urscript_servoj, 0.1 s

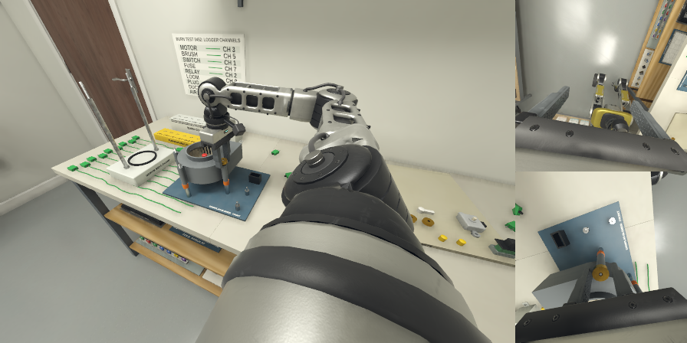R joints 51 86 -48 99 -92 94 -165, 373 -477 155, 0 0 -100, 5 100 0, 35. L joints 156 41 -110 105 -37 103 -119, 299 164 442, 0 0 -100, 0 -100 0, 110. Torso joints 403. Base. Head -66 38. Camera 75 -79 489, 32 -72 -61, -91 -41 0
servoj([0.8986, 1.4947, -0.8343, 1.7257, -1.6065, 1.6415, -2.8761]) # right
rq_move(175) # right
servoj([2.7158, 0.7069, -1.9257, 1.8244, -0.6538, 1.7960, -2.0744]) # left
rq_move(0) # left
set_torso([0.403])
set_base([0.000, 0.000, 0.0000])
set_head([-1.1531, 0.6621])

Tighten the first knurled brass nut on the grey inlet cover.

servoj([0.8941, 1.4946, -0.8291, 1.7268, -1.6072, 1.6419, -2.6268]) # right
rq_move(255) # right
set_head([-1.1519, 0.6618])
